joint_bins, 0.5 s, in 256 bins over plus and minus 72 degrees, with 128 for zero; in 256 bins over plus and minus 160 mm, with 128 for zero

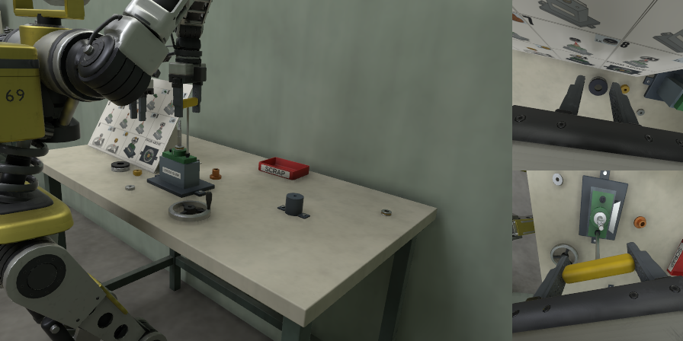R joints 144 6 -131 107 -36 57 130, 361 -24 221, 0 0 -100, 93 38 0, 83. L joints 105 63 -102 116 97 -88 53, 390 260 159, 0 0 -100, 1 -100 0, 38. Torso joints 364. Base. Camera -297 -838 388, 72 62 -30, 66 -74 6

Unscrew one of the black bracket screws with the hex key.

110 140 148 128 105 144 41 170 128 128 128 128 128 128 128 87 128 128 128 128
